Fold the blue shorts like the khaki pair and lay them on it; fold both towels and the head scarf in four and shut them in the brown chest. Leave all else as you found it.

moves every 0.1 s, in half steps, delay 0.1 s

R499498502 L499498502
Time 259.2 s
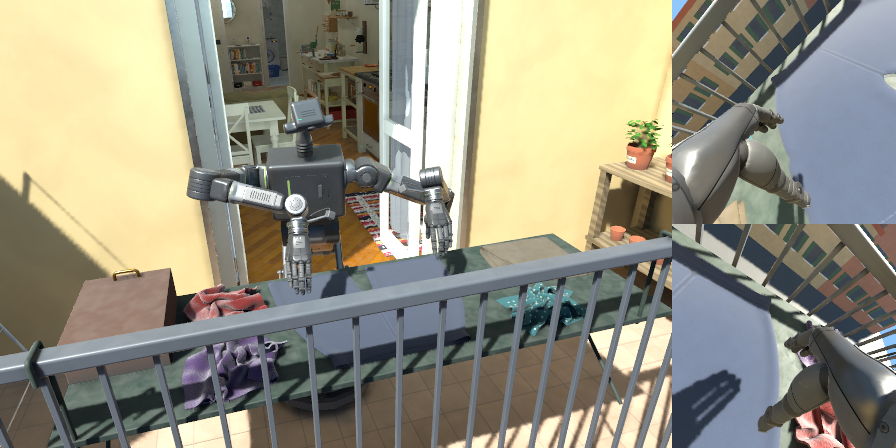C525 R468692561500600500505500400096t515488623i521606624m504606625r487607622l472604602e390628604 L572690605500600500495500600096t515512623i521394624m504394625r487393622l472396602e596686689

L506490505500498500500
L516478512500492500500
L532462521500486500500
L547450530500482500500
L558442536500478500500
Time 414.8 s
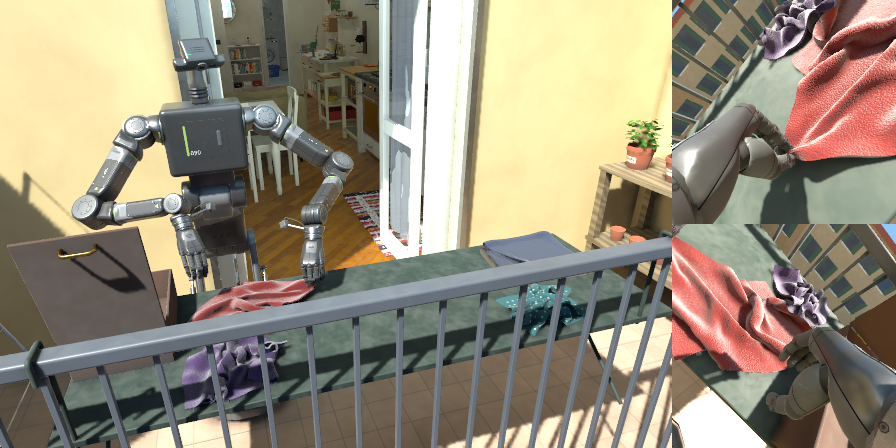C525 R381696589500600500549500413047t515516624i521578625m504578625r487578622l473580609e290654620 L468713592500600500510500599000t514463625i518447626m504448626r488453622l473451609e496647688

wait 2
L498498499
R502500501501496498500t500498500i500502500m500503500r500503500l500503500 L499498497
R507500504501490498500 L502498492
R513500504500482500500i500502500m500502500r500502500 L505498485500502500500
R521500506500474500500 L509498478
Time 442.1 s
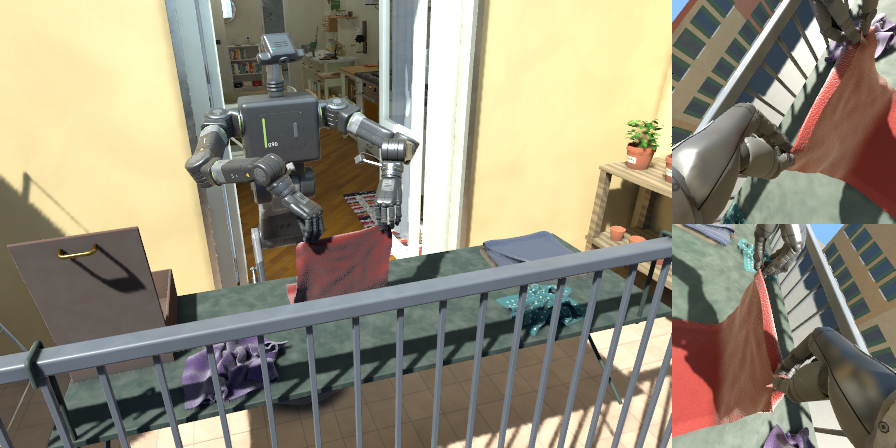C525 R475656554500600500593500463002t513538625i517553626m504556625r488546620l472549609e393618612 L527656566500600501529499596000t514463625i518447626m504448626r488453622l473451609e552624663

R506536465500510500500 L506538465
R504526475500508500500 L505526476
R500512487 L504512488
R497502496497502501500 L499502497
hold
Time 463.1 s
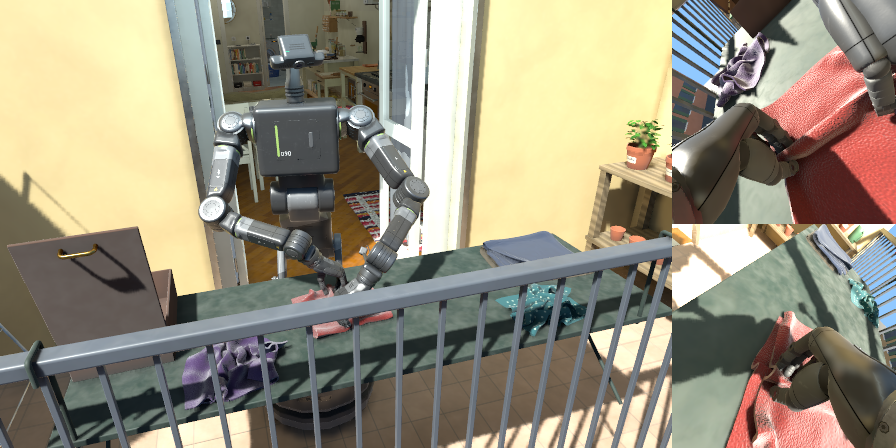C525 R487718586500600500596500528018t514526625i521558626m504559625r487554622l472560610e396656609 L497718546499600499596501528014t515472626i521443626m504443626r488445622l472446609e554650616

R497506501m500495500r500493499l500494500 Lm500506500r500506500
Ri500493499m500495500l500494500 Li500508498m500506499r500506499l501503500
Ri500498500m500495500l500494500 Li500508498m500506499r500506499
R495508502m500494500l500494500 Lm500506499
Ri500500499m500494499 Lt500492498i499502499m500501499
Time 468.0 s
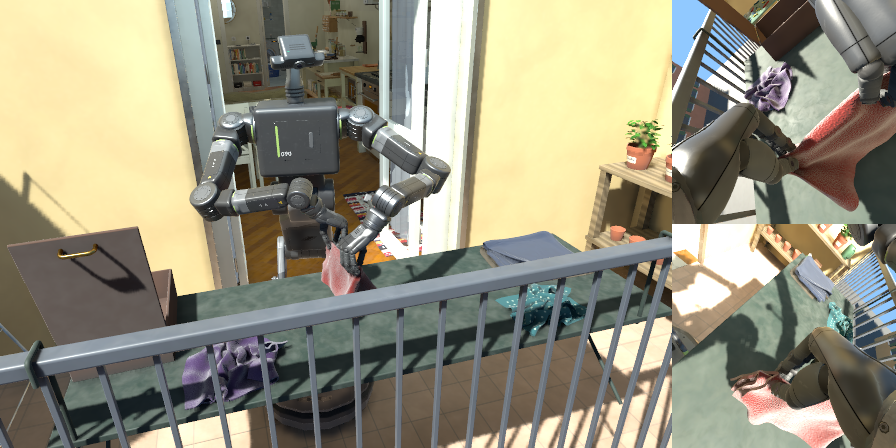C525 R492675591500600500595500532005t513530625i519550625m505550627r487548622l472549610e396639597 L505675552500600500595500532004t516470625i523451625m506451626r487452622l473451609e573632619

R540458527500496500500 L547456528502496501500
R547464528500496500500 L552462530
R550470529 L554470531501496498500
R549474527500498500500 L555474529
R542480523 L546480525
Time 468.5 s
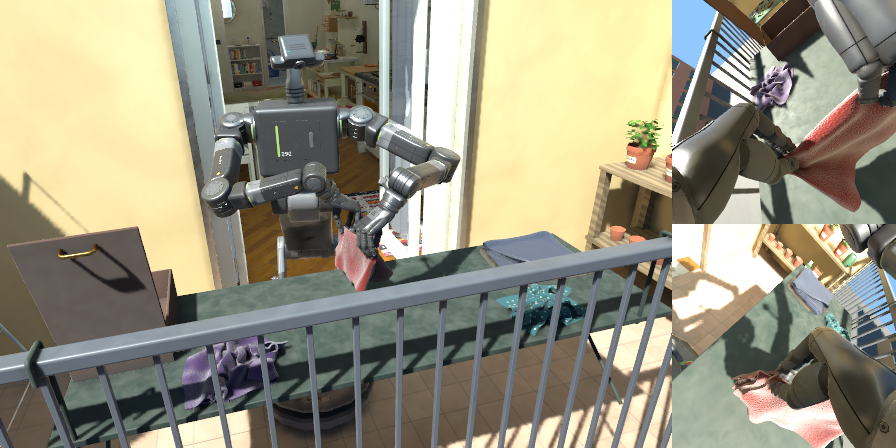C525 R504667597499600501594501535005t514530625i519550625m505550627r487548622l472549610e407636595 L518667559501600500594499535004t516470625i523451625m506451626r487452622l473451609e583627628

R531488518500498500500 L533488519500498500500
R517494511 L517494511
L504496504
hold
hold
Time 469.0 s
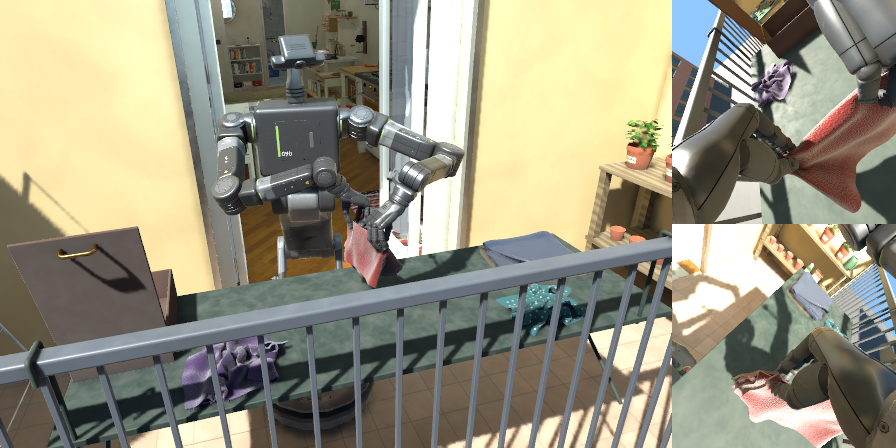C525 R508665599499600501593501536005t514530625i519550625m505550627r487548622l472549610e412635595 L523665561500600500593500536004t516470625i523451625m506451626r487452622l473451609e586625632

hold
R498498504
R497498505
hold
hold
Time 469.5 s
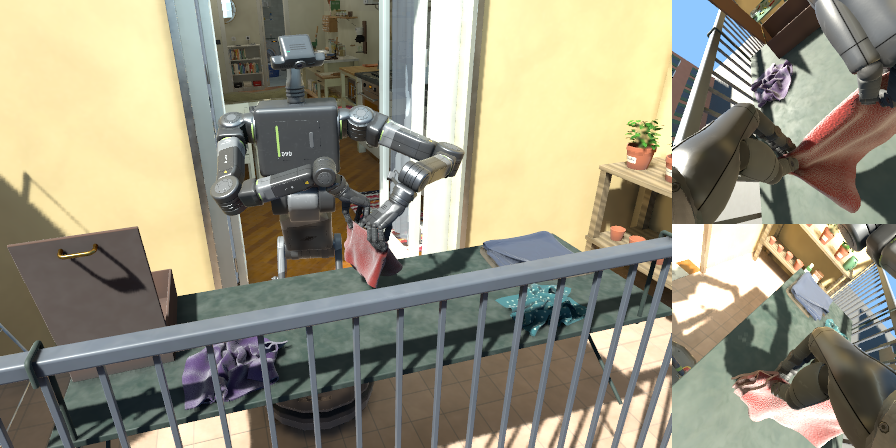C525 R508665600499600501593501536005t514530625i519550625m505550627r487548622l472549610e412635595 L523665561500600500593500536004t516470625i523451625m506451626r487452622l473451609e586625632

hold
hold
hold
hold
hold
B500499500
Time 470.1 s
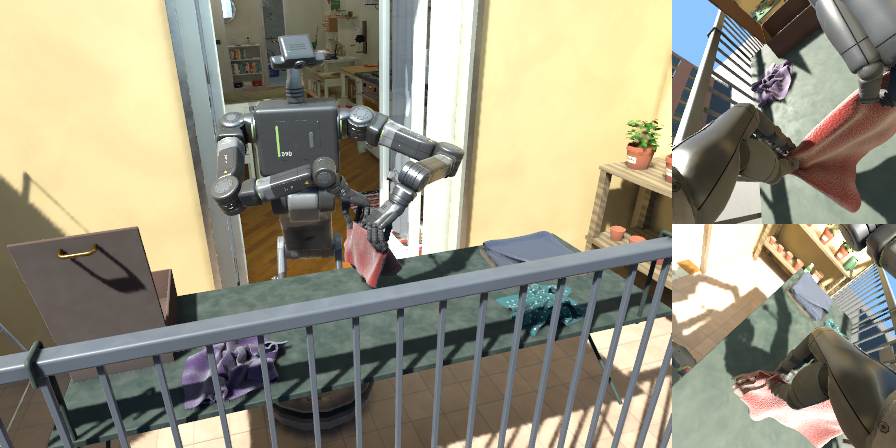C525 R508665600499600501593501536005t514530625i519550625m505550627r487548622l472549610e412635595 L523665561500600500593500536004t516470625i523451625m506451626r487452622l473451609e586625632

B501495499
B502487498
B504477497
B506468497
B508460496
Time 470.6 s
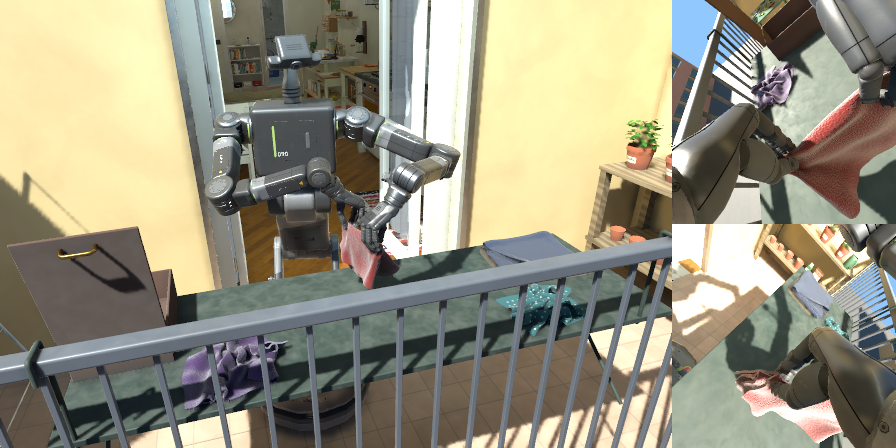C525 R500665598499600501594501535005t514530625i519550625m505550627r487548622l472549610e402635594 L514665559500600500594500535004t516470625i523451625m506451626r487452622l473451609e577625629

B508453494
B509447493
B510441493
B511437493
B512432492
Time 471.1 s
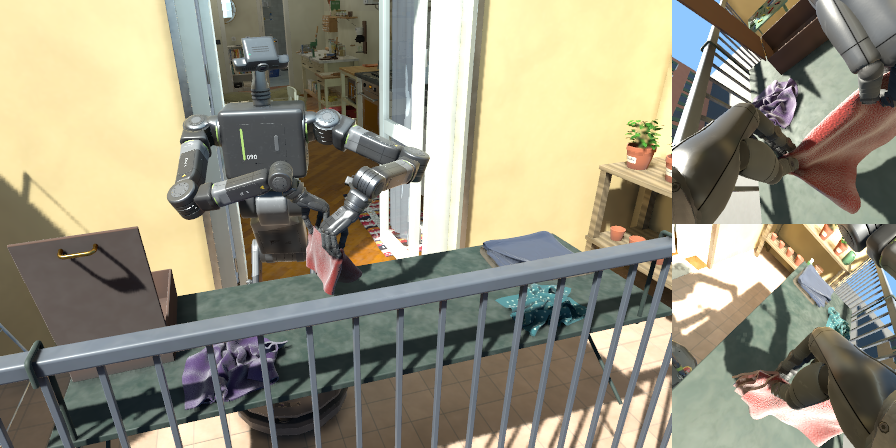C525 R470665592499600501594501533005t513530625i519550625m505550627r487548622l472549610e373635590 L483665553500600500594500533004t516470625i523451625m506451626r487452622l473451609e548625622

B513428491
B513427491
B512427491
B512427491
B512429492
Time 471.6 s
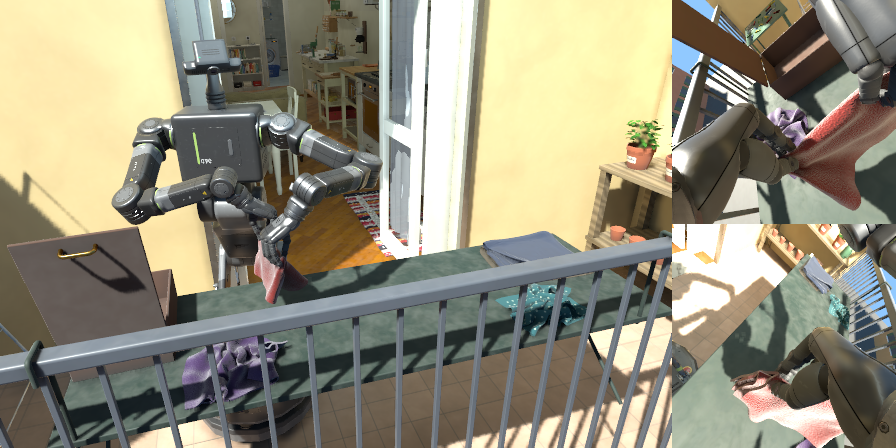C525 R429665585499600501595501530005t513530625i519550625m505550627r487548622l472549610e333635586 L442665545501600500595499530004t516470625i523451625m506451626r487452622l473451609e509625613

B512432492
B512435492
B511441493
B510446494
R501498503 B508452494
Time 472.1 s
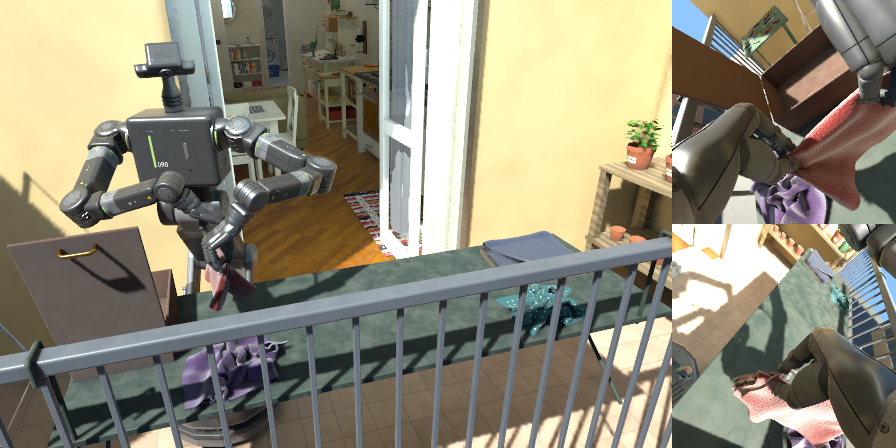C525 R394665580499600501596500527005t513530625i519550625m505550627r487548622l472549610e299635583 L406665540501600500596499528004t516470625i523451625m506451626r487452622l473451609e475625606

B507459495
B506467496
B504476497
B502484498
hold
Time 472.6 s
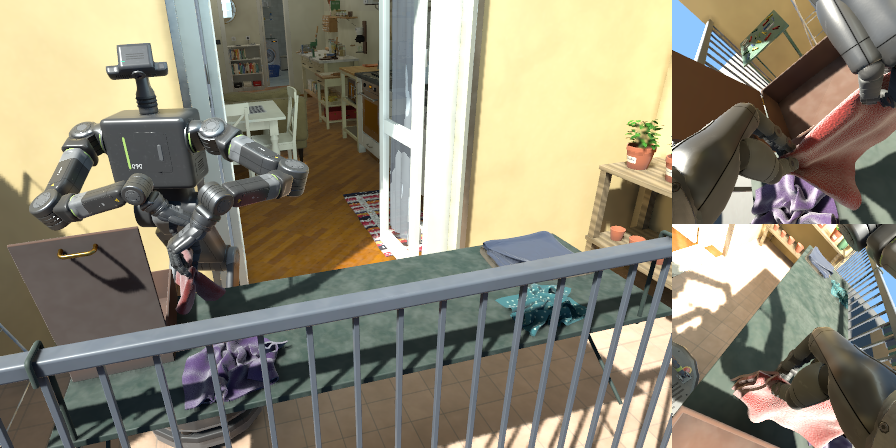C525 R377665578499600501597500526005t513530625i519550625m505550627r487548622l472549610e282635583 L388665538501600500596499526004t516470625i523451625m506451626r487452622l473451609e458625603

hold
hold
hold
hold
hold
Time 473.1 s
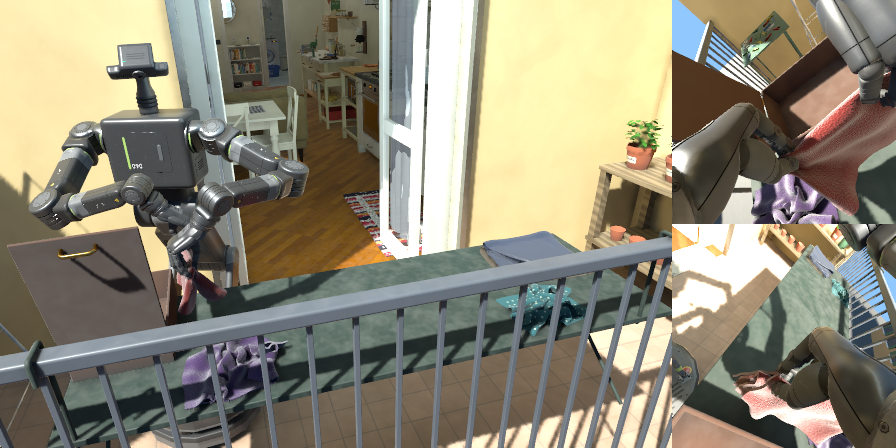C525 R378665578499600501597501526005t513530625i519550625m505550627r487548622l472549610e281635583 L389665538500600500596500526004t516470625i523451625m506451626r487452622l473451609e458625602

hold
hold
hold
R499498502
hold
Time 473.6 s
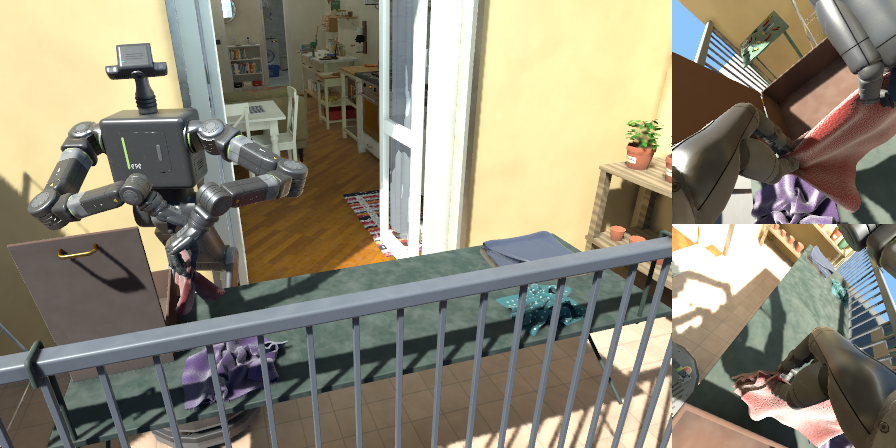C525 R378665578499600501597501526005t513530625i519550625m505550627r487548622l472549610e281635583 L388665538500600500596500526004t516470625i523451625m506451626r487452622l473451609e458625602

hold
hold
hold
hold
hold
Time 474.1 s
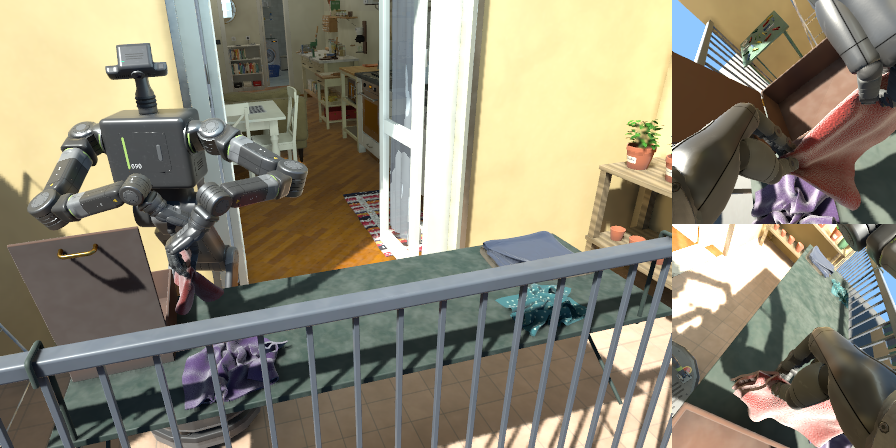C525 R377665578499600501597501526005t513530625i519550625m505550627r487548622l472549610e281635583 L388665538500600500596500526004t516470625i523451625m506451626r487452622l473451609e458625602

hold
hold
hold
hold
hold
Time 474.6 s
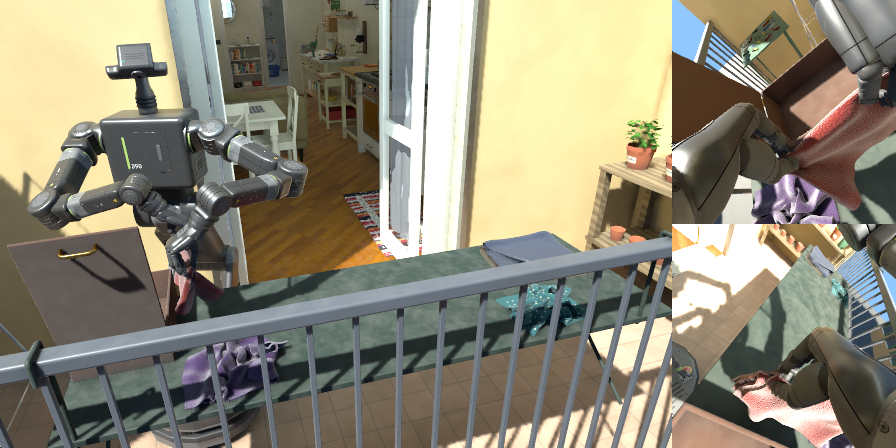C525 R377665578499600501597501526005t513530625i519550625m505550627r487548622l472549610e281635583 L388665538500600500596500526004t516470625i523451625m506451626r487452622l473451609e458625602

hold
hold
hold
hold
hold
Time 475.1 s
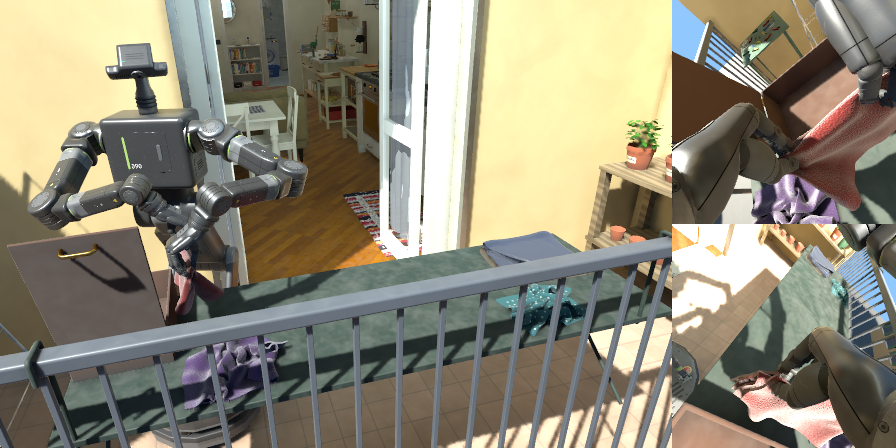C525 R377665578499600501597501526005t513530625i519550625m505550627r487548622l472549610e281635583 L388665538500600500596500526004t516470625i523451625m506451626r487452622l473451609e458625602

hold
hold
hold
hold
hold
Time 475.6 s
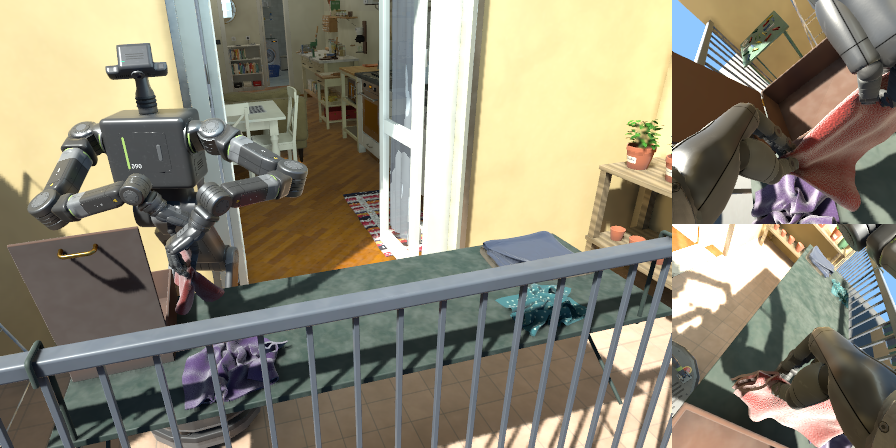C525 R377665578499600501597501526005t513530625i519550625m505550627r487548622l472549610e281635583 L388665538500600500596500526004t516470625i523451625m506451626r487452622l473451609e458625602

hold
hold
hold
hold
hold
hold
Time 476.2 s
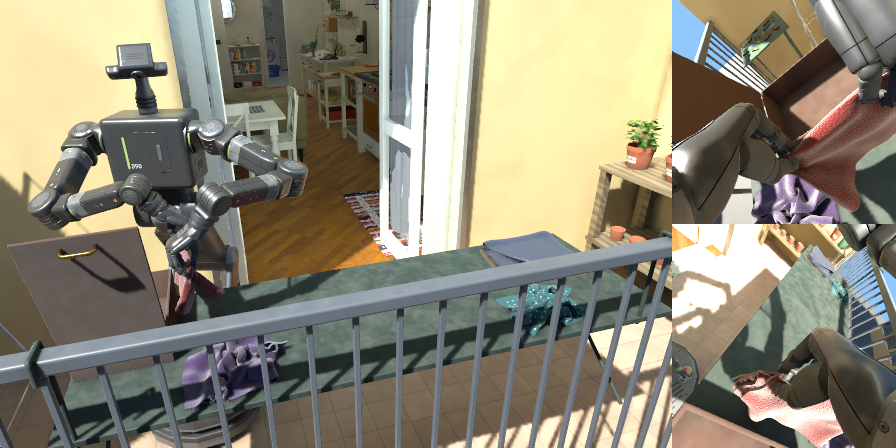C525 R377665578499600501597501526005t513530625i519550625m505550627r487548622l472549610e281635583 L388665538500600500596500526004t516470625i523451625m506451626r487452622l473451609e458625602

hold
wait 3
R502506501 L502506501
R504516500 L506516501
R508532497498498499500 L510532498
R509540496 L509542496500498500500
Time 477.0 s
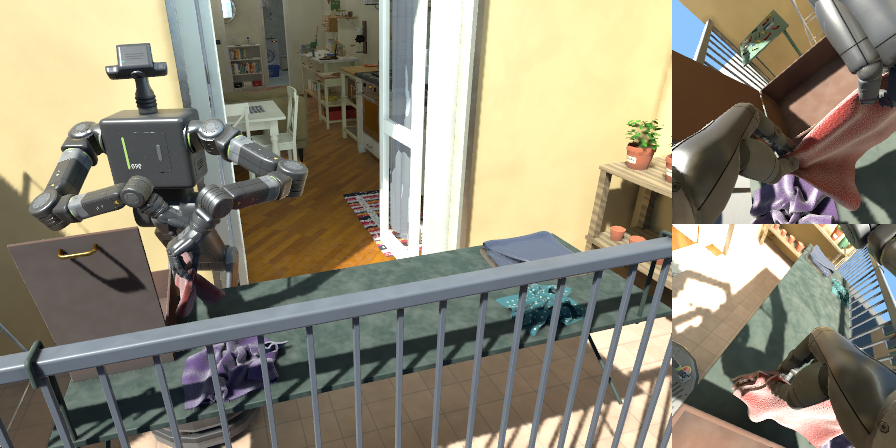C525 R379669578499600501596501526005t513530625i519550625m505550627r487548622l472549610e282636584 L390669537500600500596500526004t516470625i523451625m506451626r487452622l473451609e458626603

R504546496 L504548496
R500548496499500497500 L500548496
R491550496500500496500 L493548496500500496500
R484546496502500492500 L484546496502500492500
R473544496502500492500 L473542496504500488500
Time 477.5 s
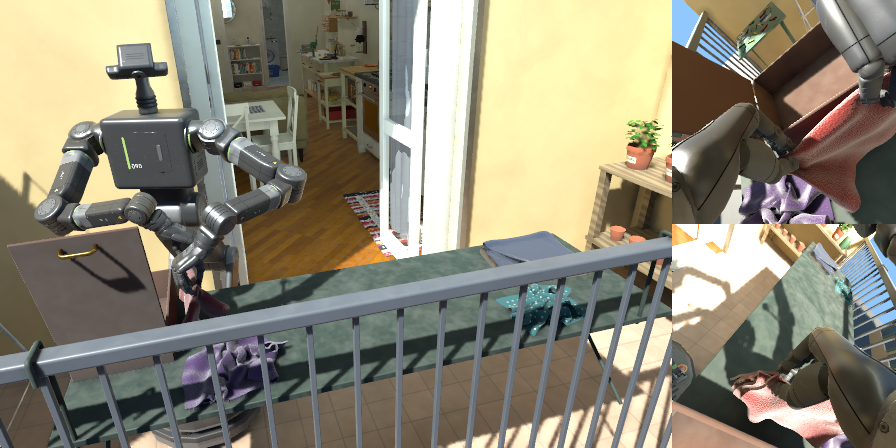C525 R378681576502600501596498527005t513530625i519550625m505550627r487548622l472549610e281643587 L389681536503600501596497527004t516470625i523451625m506451626r487452622l473451609e456631603

R466538496503500490500 L467538495504500488500
R459526493503500490500 L459524493502500487500
R453514492504500488500 L453514492503500486500
R447504489503500490500 L445504488503500486500
R445502488503500490500 L445502488502500487500
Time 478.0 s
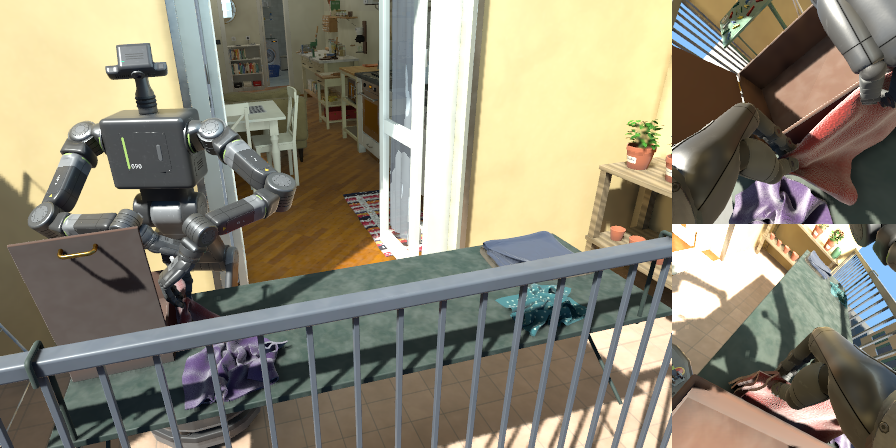C525 R369687574511599503596489527005t513530625i519550625m505550627r487548622l472549610e270649592 L380688534514599504595486527004t516470626i523451625m506451626r487452622l473451609e446635594

R447502489503500490500 L445502488502500487500
R449506490503500490500 L447504489504500488500
R447510489503500490500 L447508489504500488500t502467487
R447518489502500492500 L451514491503500490500
R451526491504500493500 L453522492501500489500e452502471
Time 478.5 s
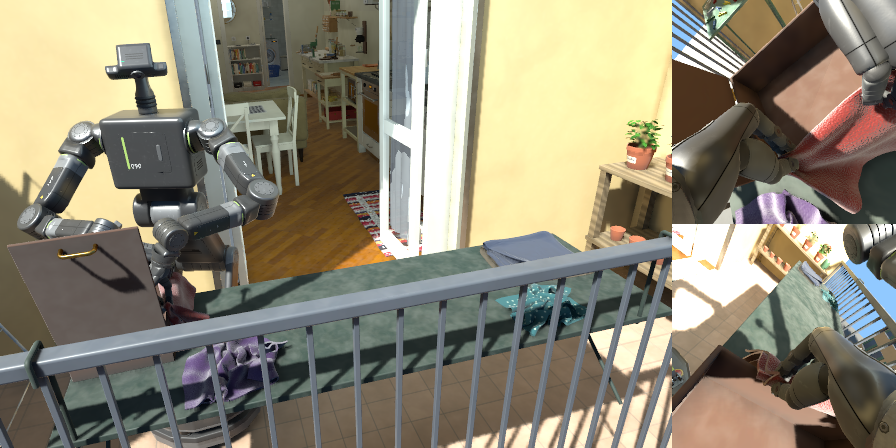C525 R357689571519598505594480527005t513530625i519550625m505550627r487549622l472549610e259651597 L368690531523597507593476527004t516470626i523451625m506451626r487452622l473451609e434636585

R454532493503500495500 L455528491501500489500
R462530495502500496500 L462526492502500492500
R475524496502500496500 L473526496
R487512498 L489522499501500498500
R497504501
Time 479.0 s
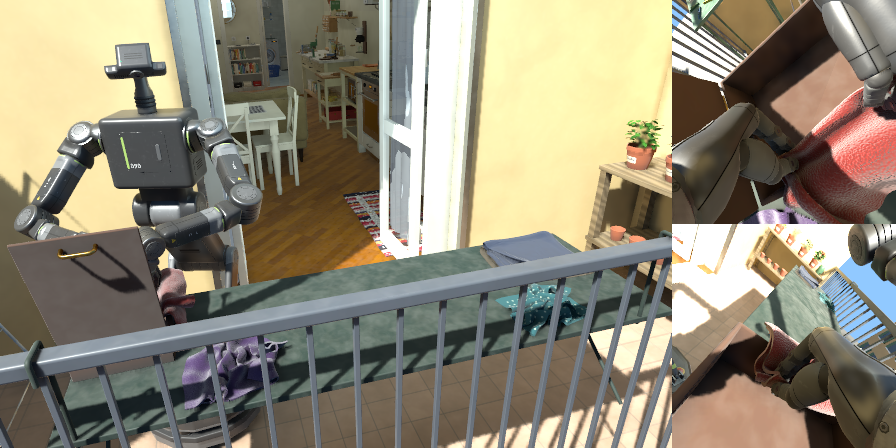C525 R349695569523597507593476526005t513530625i519550625m505550627r487548622l472549610e254654602 L359695529529595508592469526004t516470625i523450626m506450627r487452622l473451609e425637581

hold
hold
hold
hold
hold
R502498501
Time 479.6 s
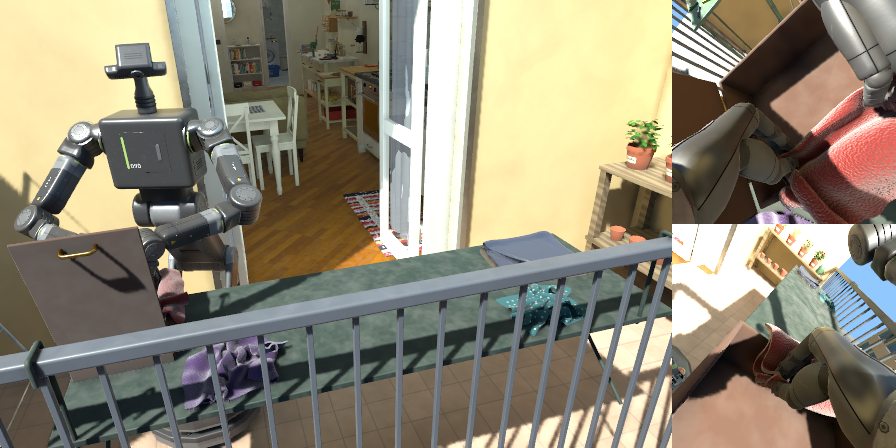C525 R349695569523597507593476527005t513530625i519550625m505550627r487548622l472549610e254654602 L360695529529595508592470526004t516470625i523450626m506450627r487452622l473451609e425637581

hold
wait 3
R499500502 L503502504
R499504502 L501506503
R497508501 L501512503
R495510502 L499514502
